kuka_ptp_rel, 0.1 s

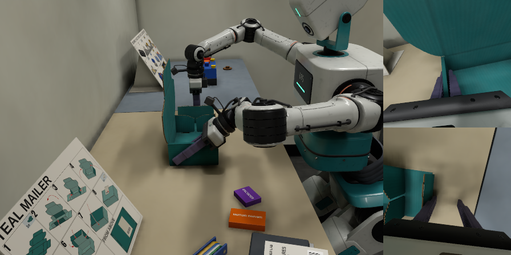R joints 116 45 -118 95 -73 81 -137, 490 -263 818, 0 -2 -100, 1 -100 2, 66. L joints 99 32 -109 124 35 -83 99, 539 110 826, 80 4 -60, -1 -100 -8, 12. Torso joints 205. Base. Camera 424 1029 1358, 7 -91 -42, -100 -5 -5

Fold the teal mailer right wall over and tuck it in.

R: GRIP(66.5)
L: GRIP(7.5)
